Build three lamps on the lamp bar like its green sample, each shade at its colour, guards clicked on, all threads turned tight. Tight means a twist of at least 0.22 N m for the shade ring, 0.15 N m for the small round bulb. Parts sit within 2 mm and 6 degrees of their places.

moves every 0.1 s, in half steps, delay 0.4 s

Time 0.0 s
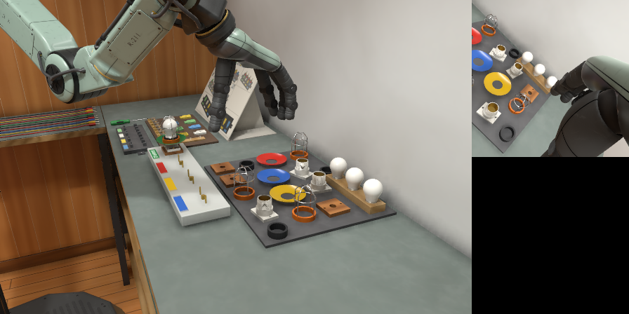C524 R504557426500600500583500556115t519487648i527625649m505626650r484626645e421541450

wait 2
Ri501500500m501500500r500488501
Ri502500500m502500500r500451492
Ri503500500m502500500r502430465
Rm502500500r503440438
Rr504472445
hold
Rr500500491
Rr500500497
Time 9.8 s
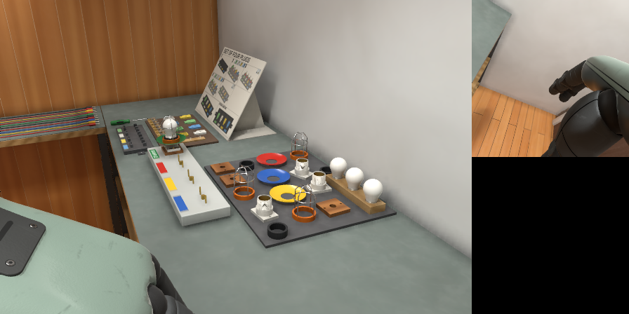C524 R486557290500600500599500515115t519487647i530625649m508626650r487549580e421541347

hold
hold
hold
hold
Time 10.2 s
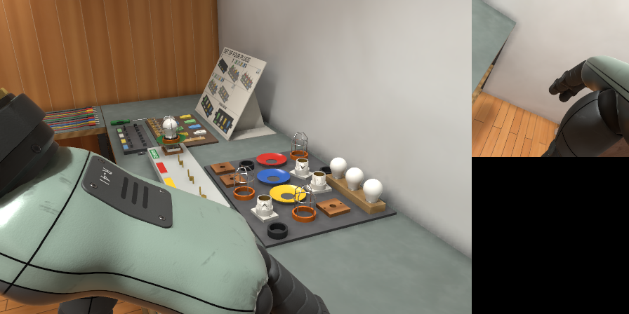C524 R492557293500600500598500517115t519487647i530625649m508626650r487549580e425540349

hold
hold
R499504520t500501500i500497501m500499500 B500500500
R499508544t500504501i500493501m500496500
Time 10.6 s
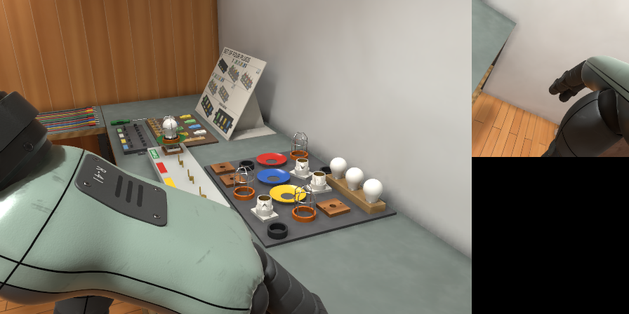C524 R491557294500600500598500518115t519487647i530625649m508626650r487549580e425541349

R501516576500498500500t500507501i500490501m500492500
R503520602t500509501i500490500m500490500
R501526616500498500500t500510500i500490499m500489500
R500526620500496500500t500511500i500490500m500490500
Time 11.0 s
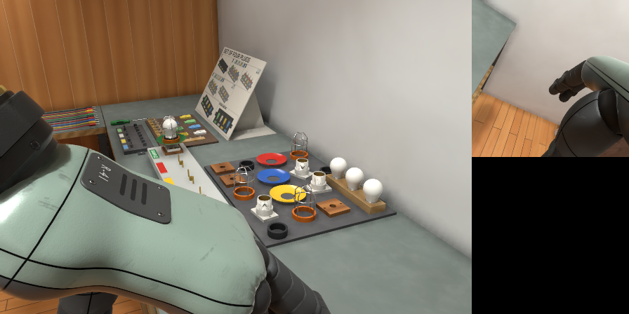C524 R491558297500600500598500518115t520488648i530623650m508625650r487549580e425544352

R500528622502496500500t500511500i500491500m500489500
R502528624504496502500t500505500i500495500m500495500
R502528624504496502500t500505500i500497500m500495500
R502528624502496500500t500504500m500496500
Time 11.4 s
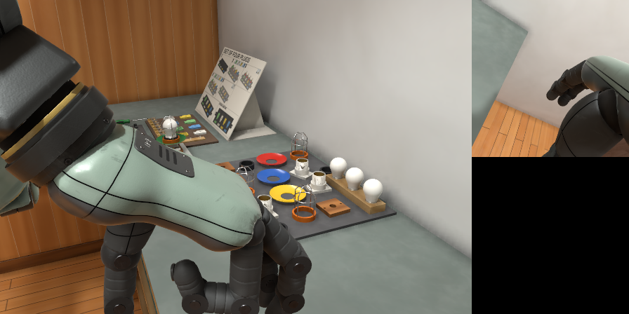C524 R492563322501600499598500520089t520501649i530608650m508611650r487549580e424559366

R502528622502496500500t500508500i500496500m500496500r500500499
R502526624502496500500t499500500i501499500m500499500r499500500
R500526624502496500500t500502500i500499500m500498500
R500528622502496500500t500499500i500502500m501500500r500500501
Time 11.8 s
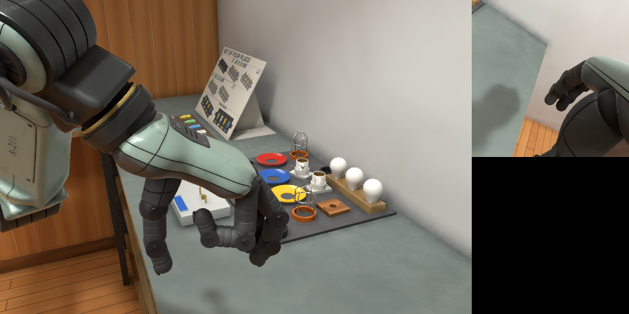C524 R492569349500600499598500522075t520508649i530602650m508604650r487549580e421570383

R502528622502496500500
R502526622502496500500t500499500
R500526622502494500500
R500528622m499500500
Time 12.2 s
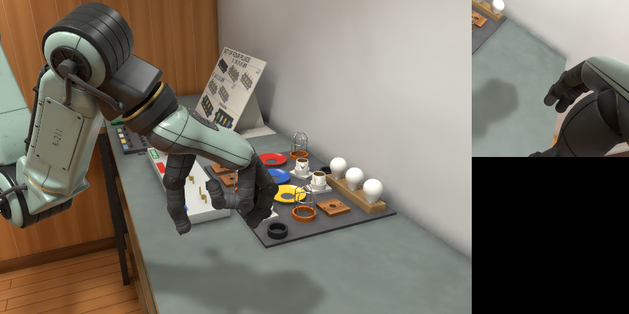C524 R493575376500600499597500524071t519511649i530601650m508601650r486549580e415578400

R500528622502496500500
R500526622502496500500
R502526622502496498500
R502528622502496498500
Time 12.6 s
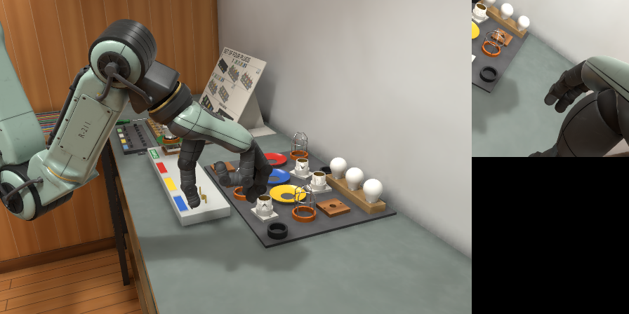C524 R493581403500600499596500527072t519511649i530602650m509602650r487549580e407582413

R500528622502496500500
R502526622502496500500
R502526622502496498500
R502526622502496498500
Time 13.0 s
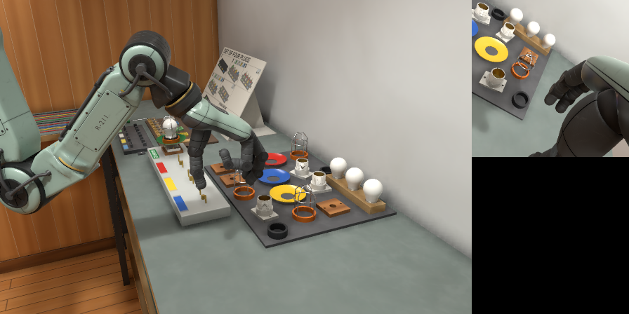C524 R493587430500600499595500530072t519511649i530602650m508602650r487549580e400584421

R500528622502496498500
R502528622502496498500
R502528622502496500500
R502528622502496500500
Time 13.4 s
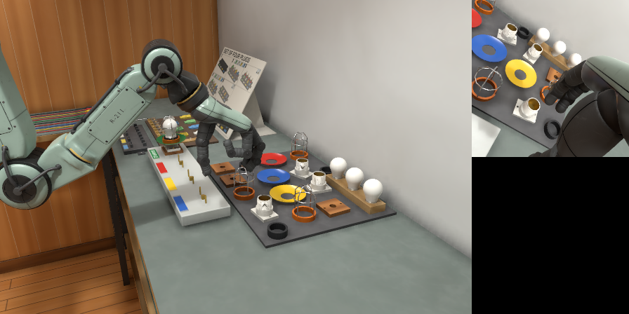C524 R494593457500600499595501533072t519511649i530602650m508602650r487549580e399584426

R503534616
R503542604502498498500
R502558568
R502568534504498500500
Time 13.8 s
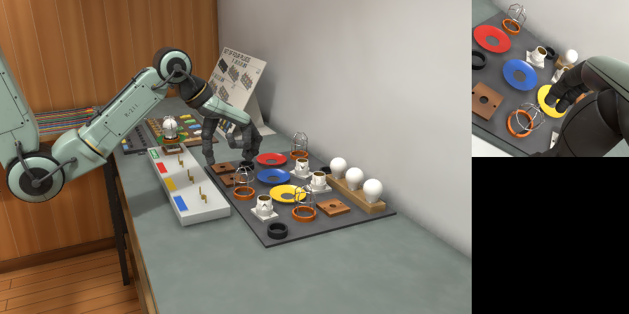C524 R494598481500600499594501535072t519511649i530602650m508602650r487549580e402583433

R501564510
R504550500
R502530498
hold
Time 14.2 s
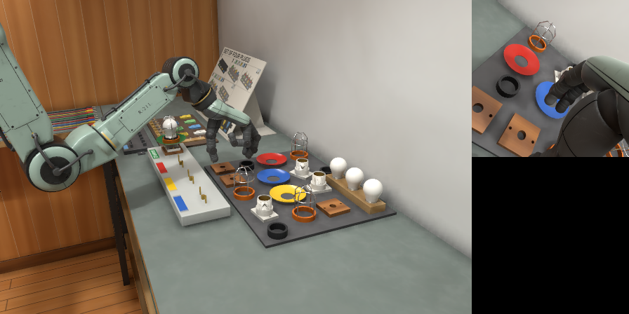C524 R494609500500600499593501536072t519511649i530602650m508602650r487549580e403583437

hold
hold
hold
R502508498500500498500
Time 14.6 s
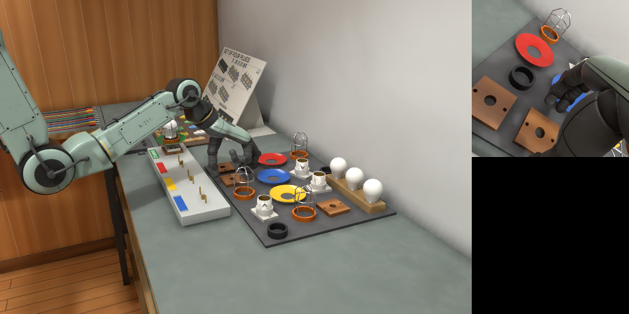C524 R494618500500600500593500537072t519511649i530602650m508602650r487549580e401583436

R502516498500500496500
R502520500
R502520500t500501500i500499500m500498500
R500516500t500505500i500495500m500495500
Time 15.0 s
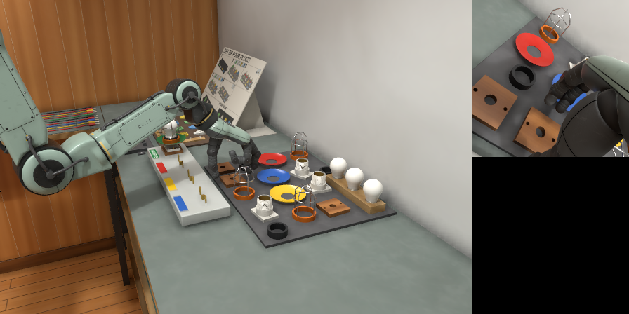C524 R494619500500600500593500537072t519511649i530602650m508602650r487549580e401583435

R500510500t500508500i500492500m500492500
R500506500t500511500i500490500m500490500
Rt500501500i500499500m500499500
R498508498t500504500i500499500m500499500r500500498
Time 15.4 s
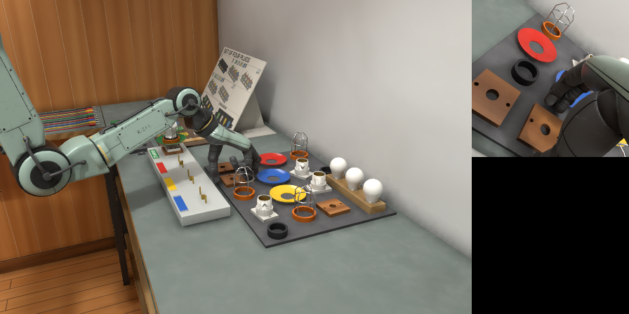C524 R495623500501600500593499537069t519512649i530600650m508600650r487549580e400583434

R500510500t500506499i500499499m500500499r500500496
Ri500499500
Rr500500496
Rr500500497
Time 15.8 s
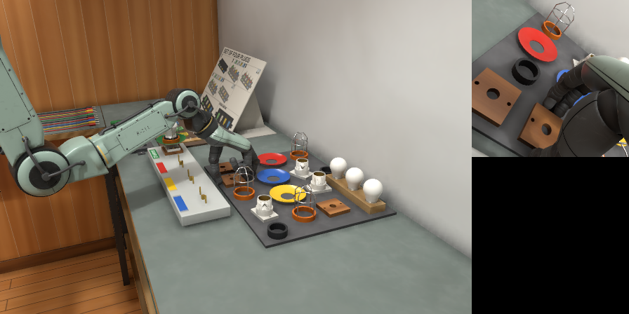C524 R495623500502600501593498537058t519517649i530594650m508594650r487549580e400583434

Rr500500497
R500506500r500500497
R500492500
R498474498498500504500r500501497
